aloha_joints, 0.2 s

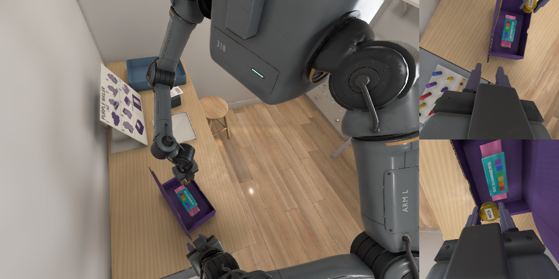R joints 20 17 -69 87 -68 -63 47, 252 -26 115, 0 0 -100, 100 -7 0, 42. L joints 15 49 -40 95 -65 -12 14, 367 219 206, -1 -50 -86, -100 2 0, 35. Torso joints 703. Base. Camera 423 295 930, -38 -44 -81, -80 60 6
[0.264, 0.861, -0.695, 1.665, -1.129, -0.203, 0.240, 0.38, 0.348, 0.288, -1.201, 1.516, -1.178, -1.102, 0.819, 0.45, 0.703, 0.000, 0.000, 0.000]

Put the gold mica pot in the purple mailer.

[0.264, 0.861, -0.695, 1.666, -1.129, -0.203, 0.241, 0.38, 0.405, 0.179, -1.229, 1.367, -1.131, -1.078, 0.739, 0.35, 0.703, 0.000, 0.000, 0.000]
